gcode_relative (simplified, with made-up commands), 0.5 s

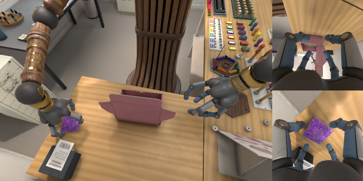R 723 -341 44, -1 0 -100, -13 99 0, 112, tips 0 -66 178, 66 0 178, 0 66 178, -66 0 179. L 540 262 146, 18 -54 -82, 50 77 -40, 75, tips 0 47 179, 48 0 178, 0 -48 179, -47 0 178. Base. Camera 863 107 728, -50 -18 -85, -26 97 -5

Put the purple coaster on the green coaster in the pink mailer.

T1 G91 G1 X0.1 Y-0.1 Z-24.3 A-0.1 B0.0 C-0.3 S113.0
T1 M100 (middle) 0.0 0.3 1.0
